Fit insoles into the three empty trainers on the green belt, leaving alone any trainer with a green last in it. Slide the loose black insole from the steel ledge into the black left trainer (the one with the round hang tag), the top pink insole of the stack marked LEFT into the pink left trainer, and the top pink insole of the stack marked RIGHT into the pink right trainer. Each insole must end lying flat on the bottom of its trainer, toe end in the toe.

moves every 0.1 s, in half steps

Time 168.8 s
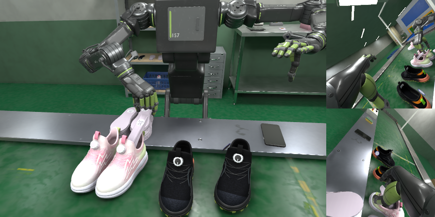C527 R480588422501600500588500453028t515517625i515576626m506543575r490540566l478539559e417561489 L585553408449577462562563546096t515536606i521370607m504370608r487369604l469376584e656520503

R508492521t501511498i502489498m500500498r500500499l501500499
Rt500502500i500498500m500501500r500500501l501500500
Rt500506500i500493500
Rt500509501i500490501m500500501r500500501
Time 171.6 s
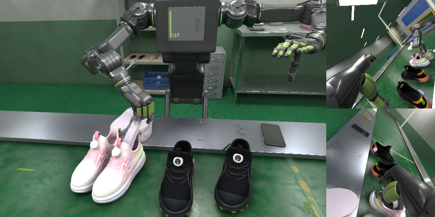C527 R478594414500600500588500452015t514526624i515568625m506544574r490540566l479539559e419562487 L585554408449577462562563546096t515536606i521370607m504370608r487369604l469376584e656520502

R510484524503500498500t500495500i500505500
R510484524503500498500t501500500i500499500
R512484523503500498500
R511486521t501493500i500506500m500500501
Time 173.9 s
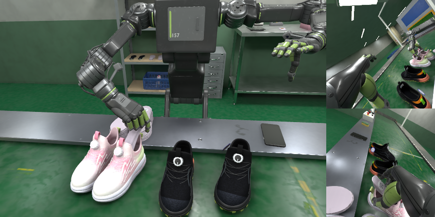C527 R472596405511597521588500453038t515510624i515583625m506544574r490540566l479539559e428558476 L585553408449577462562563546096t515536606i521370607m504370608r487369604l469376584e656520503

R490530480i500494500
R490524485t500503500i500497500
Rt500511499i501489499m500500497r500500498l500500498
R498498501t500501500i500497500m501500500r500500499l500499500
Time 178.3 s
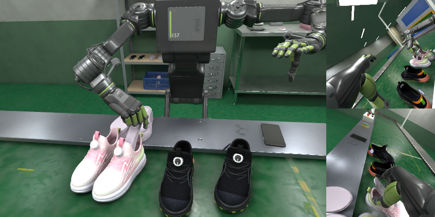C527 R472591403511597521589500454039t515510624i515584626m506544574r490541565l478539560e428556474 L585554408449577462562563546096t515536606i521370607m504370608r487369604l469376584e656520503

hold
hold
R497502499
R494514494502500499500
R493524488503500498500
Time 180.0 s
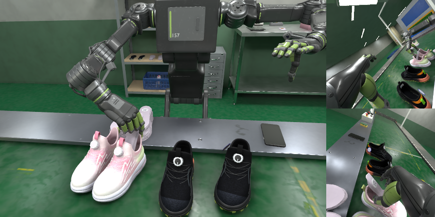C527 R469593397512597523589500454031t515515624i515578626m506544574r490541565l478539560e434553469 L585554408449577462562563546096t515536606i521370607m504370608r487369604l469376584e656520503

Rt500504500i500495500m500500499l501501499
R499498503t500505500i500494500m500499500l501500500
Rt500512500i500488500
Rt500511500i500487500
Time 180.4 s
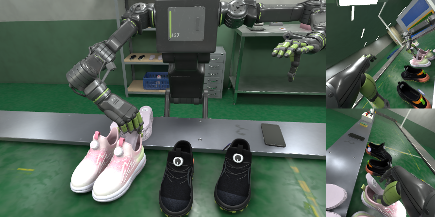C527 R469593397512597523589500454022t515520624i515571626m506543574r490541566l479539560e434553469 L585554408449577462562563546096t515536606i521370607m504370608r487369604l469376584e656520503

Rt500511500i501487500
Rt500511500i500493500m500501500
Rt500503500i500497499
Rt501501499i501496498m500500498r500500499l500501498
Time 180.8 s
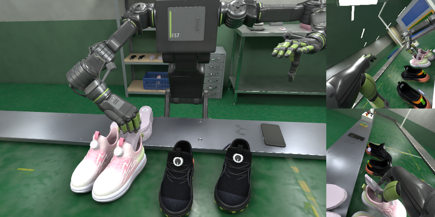C527 R469593397512597523589500454005t515532625i516560626m506544574r490541566l479539560e434553469 L585553408449577462562563546096t515536606i521370607m504370608r487369604l469376584e656520503

Rt500504498i501492498m500500497r500500497l500500497
Rt501505499m500500497
Rm500500497r500500497l500500497
Ri500498500m500500497r500500497
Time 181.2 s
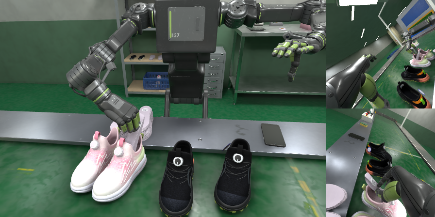C527 R469593397512597523589500454000t515535624i517552624m506544571r490541563l479539557e434553469 L585554408449577462562563546096t515536606i521370607m504370608r487369604l469376584e656520503

Rt500501500i500500501m500500497
Ri500499500r500501499l500501499
Rt500502500
Ri500498500
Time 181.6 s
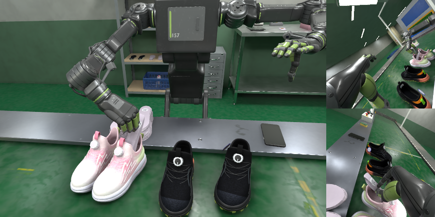C527 R469593397512597523589500454000t515535624i517551624m506544568r490541560l478540555e434553469 L585554408449577462562563546096t515536606i521370607m504370608r487369604l469376584e656520503

hold
Rt500502499
hold
R499496503t500501500m500500501r500500501l501500501
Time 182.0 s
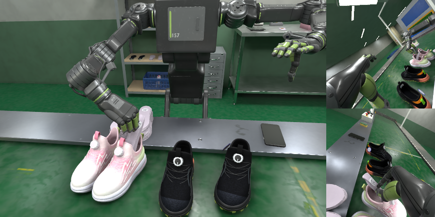C527 R469593397512597523589500454000t515536624i517551625m506544568r490541560l478540555e434553469 L585554408449577462562563546096t515536606i521370607m504370608r487369604l469376584e656520503

R503490508i500501500m500500502
R503482512r500499502l501499502
R504480514i499507501m500500505r500499505l500499504
R504478514
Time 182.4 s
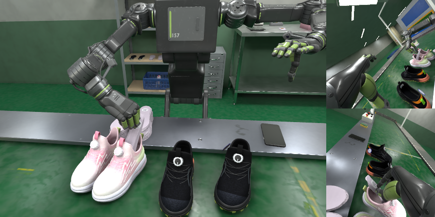C527 R470590399512597523589500454000t515536624i517552625m506544571r490540563l479539557e432553470 L585554408449577462562563546096t515536606i521370607m504370608r487369604l469376584e656520503

R502484511r500500502l500500502
Rr500500501l500500501
R499498503
hold
Rt500496501i500504500
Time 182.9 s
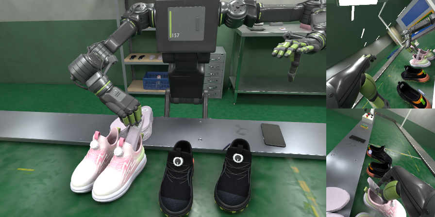C527 R471589400512597523589500454000t515536624i516557626m506544574r490540566l478539560e431553471 L585554408449577462562563546096t515536606i521370607m504370608r487369604l469376584e656520503

Rt500484501i499516500
Rt499487501i499511501
R496510500t500488500i499511500
R496524498497500499500t500489499i500511499
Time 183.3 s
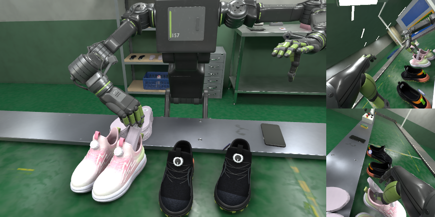C527 R471589400512597523589500454019t515523625i515570626m506544574r490540566l478539560e431553471 L585553408449577462562563546096t515536606i521370607m504370608r487369604l469376584e656520503

R496530498
R496528498498500501500
R497518499i500502500
R498506501498500501500
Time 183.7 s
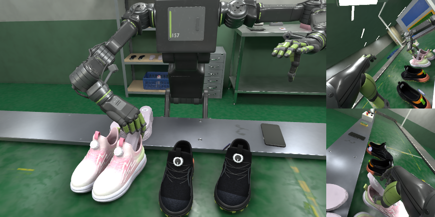C527 R470596399511597522589500454032t515515624i515579625m506544574r490540566l478539560e433555471 L585554408449577462562563546096t515536606i521370607m504370608r487369604l469376584e656520503

hold
Rt500504500i500497500
Rt500513500i500488500
hold
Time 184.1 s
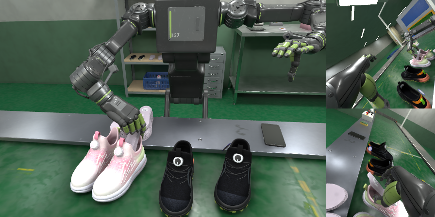C527 R470596399511597521589500454026t515518624i515575625m506544574r490540566l478539560e432555471 L585553408449577462562563546096t515536606i521370607m504370608r487369604l469376584e656520503

Rt500511500i500489500
Rt500499500i500496500
Rt500503499i500495499m500500499r500500499l500500499
Rt500503500i500496500m500500501r499500500l501500500
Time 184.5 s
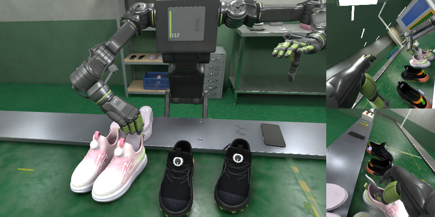C527 R470596399511597522589500454014t515526624i515566625m506544574r490540566l478539560e432555471 L585554408449577462562563546096t515536606i521370607m504370608r487369604l469376584e656520503

Rt500503500m500500501r499500500
Rt500502501i500497501r500500501
Rt500503500i500497500
Rt500504500i500498500
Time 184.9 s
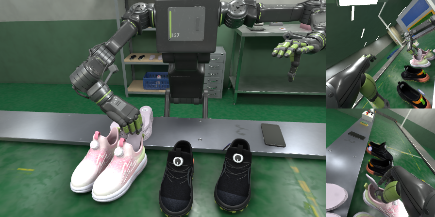C527 R470596399511597522589500454008t515530624i515561626m506544574r490540566l479539560e432555471 L585554408449577462562563546096t515536606i521370607m504370608r487369604l469376584e656520503

Rt500503499i501496499m500500499r500500499
Rt500501500i500499500m499500500
Rt500502499i500497499
Rt500506499i501494498m500500498r500500498l500500498
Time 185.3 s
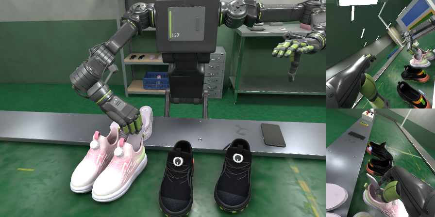C527 R470596399511597522589500454004t515533624i516559625m506544574r490540566l479539560e432555471 L585554408449577462562563546096t515536606i521370607m504370608r487369604l469376584e656520503

Rt500501500i500502500m501500500r500500501l499500500
Rr500500501l500500501
Rm500500501l500500501
Rt500502501i500498501
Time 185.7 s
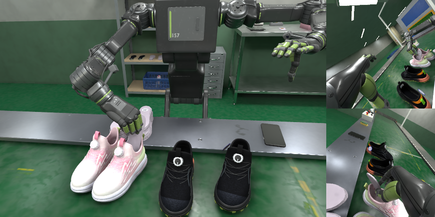C527 R470596399511597522589500454003t515534624i516560625m507544574r490540566l479539560e432555471 L585554408449577462562563546096t515536606i521370607m504370608r487369604l469376584e656520503

Rt500503501
Rt500504500i500495500
Rt500505500i501494500
Rt500505500i501494500
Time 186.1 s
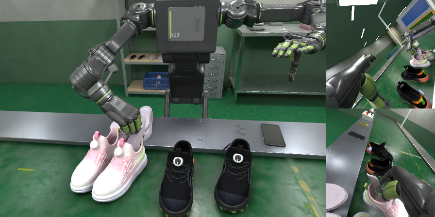C527 R470596399511597521589500454000t515537625i516556626m506544574r490540566l478539560e432555471 L585554408449577462562563546096t515536606i521370607m504370608r487369604l469376584e656520503

Rt500502499i501497499
R499500503t501507497i501493497m500500499r500500498l501500499
Rt501513495i502489495m500500497r500500497l501500497
Rt502517494i502489495
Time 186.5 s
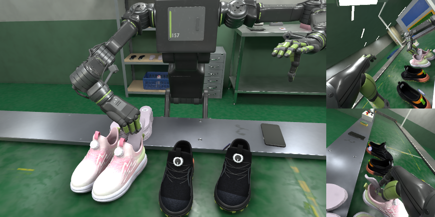C527 R470596399511597521589500454000t515536625i517551625m506544573r490540565l479539558e433555471 L585554408449577462562563546096t515536606i521370607m504370608r487369604l469376584e656520503

Ri502491495m500500497r500500497l501500497
Rt502517494m500500497r500500497l501500497
Rt502517494i501491495m500500497
Rt502514495i501488495m500500497r500500497l500500498
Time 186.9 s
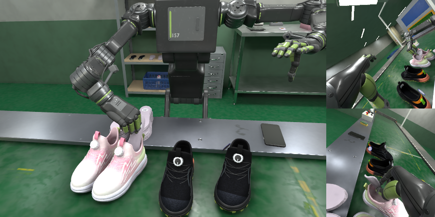C527 R470596399511597521589500454000t516540624i518554626m506544569r490540561l479539555e433555471 L585554408449577462562563546096t515536606i521370607m504370608r487369604l469376584e656520503

Rt501512495i501486494m500500497l500500498
hold
R498496504m500500497r500501498l500501498
R499490506
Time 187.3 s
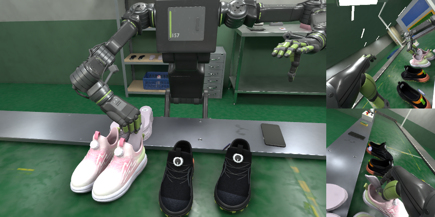C527 R470596399511597521589500454000t515539624i516554625m506544566r490540559l479539553e432555471 L585554408449577462562563546096t515536606i521370607m504370608r487369604l469376584e656520503

R500482507
R500480507t502513496i502487495m500501498r499501498l500501499
R500480507
R500480507t503508498i502491497l500501499
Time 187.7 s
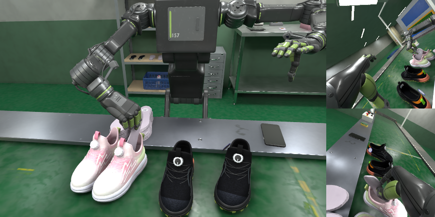C527 R470593400511597521589500454000t515540623i516554625m506545564r490541557l479541551e431555472 L585553408449577462562563546096t515536606i521370607m504370608r487369604l469376584e656520503

R500480507t502503499i501494498r500502499
R501480509m500500501r500501500l500500501
R500484507r500501501
R499490506i501494498
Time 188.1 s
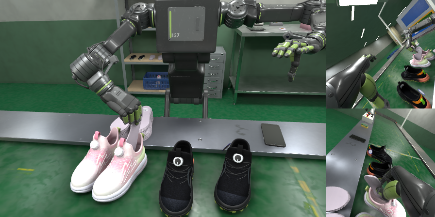C527 R471589401511597521589500454000t515539624i516554625m506545564r490542557l478541552e430554472 L585554408449577462562563546096t515536606i521370607m504370608r487369604l469376584e656520503

hold
hold
R504486510
R507476519498500501500
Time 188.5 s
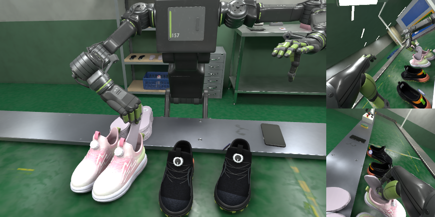C527 R471587402511597522589500454000t515539624i517554626m506545564r490543557l478541552e429554472 L585554408449577462562563546096t515536606i521370607m504370608r487369604l469376584e656520503

R508470524
R510470524497500499500
R509472522497500499500
R509472522498500501500
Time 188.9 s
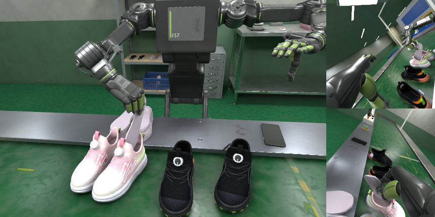C527 R473581407510598519589500454000t515539624i517554626m506545564r490543557l478541552e426555475 L585553408449577462562563546096t515536606i521370607m504370608r487369604l469376584e656520503

R509470522498500501500
R508472524497500502500
R512480530489496505500
R513488536483490506500t503505499m500499501r500500501l501500501
